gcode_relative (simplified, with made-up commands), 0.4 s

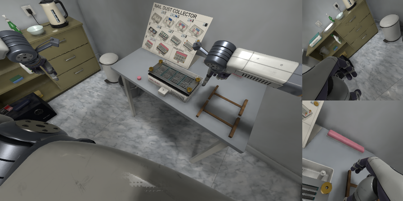R 621 -80 113, 8 2 -100, 85 -52 6, 79, tips 15 0 126, 23 93 126, 6 95 125, -10 40 66, -21 39 60. L 330 633 126, 0 -1 -100, -41 -91 1, 30, tips 15 -25 124, 23 -70 125, 6 -71 125, -10 -40 65, -21 -39 59. Base. Head 23 54. Camera 117 29 520, 54 23 -81, 39 -92 0

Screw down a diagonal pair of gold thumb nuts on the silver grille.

T1 G91 G1 X-0.2 Y13.9 Z1.6 A-1.1 B0.9 C21.0 S47.7
T1 M100 (thumb) 0.0 12.4 -0.4
T1 M100 (index) 0.0 -15.8 0.1
T1 M100 (middle) 0.0 -16.3 0.0
T2 G91 G1 X51.2 Y-74.3 Z0.2 A0.1 B0.0 C-10.2 S33.9
T2 M100 (thumb) -0.3 2.7 0.4
T2 M100 (index) 0.3 -1.8 0.3
T2 M100 (middle) 1.0 -1.0 0.3
T2 M100 (ring) 0.0 0.0 1.0
T2 M100 (little) 0.4 0.0 1.0
